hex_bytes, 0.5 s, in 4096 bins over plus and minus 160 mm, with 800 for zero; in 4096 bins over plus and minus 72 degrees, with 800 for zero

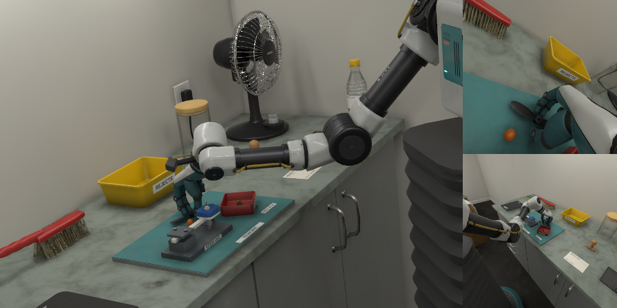R -197 715 1750, 0 100 0, -62 0 78, 28, tips 15 25 125, 24 67 125, 6 68 125, -10 40 66, -22 39 60. Base. Camera 742, -4 31 95, 99 14 0

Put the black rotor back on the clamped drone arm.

7FF7FF804800800800EDC8088C87FB7FD79380880077C804800800800800800800800800800
